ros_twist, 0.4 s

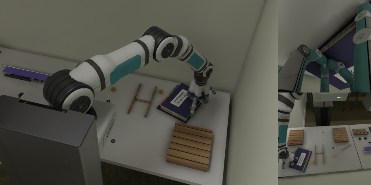R 657 -376 35, 16 -3 -99, 51 86 5, 1, tips 0 -6 132, 99 -41 139, 6 7 133, -5 8 133, -96 -31 142. Base. Camera -487 -351 1135, 70 18 -69, 27 -96 2

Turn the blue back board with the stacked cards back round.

twist: {linear: {x: -0.053, y: -0.023, z: 0.001}, angular: {x: -0.01, y: 0.00, z: -0.79}}
gripper: {position: 0.006}
thumb: {thumb_x: 0.000, thumb_y: -0.001, thumb_z: 0.002}
index: {index_x: 0.000, index_y: 0.000, index_z: 0.000}
middle: {middle_x: 0.000, middle_y: 0.000, middle_z: 0.000}
ring: {ring_x: 0.000, ring_y: 0.000, ring_z: 0.000}
little: {little_x: 0.007, little_y: 0.003, little_z: 0.004}
cmd_vel: {linear: {x: 0.000, y: 0.000}, angular: {z: 0.000}}
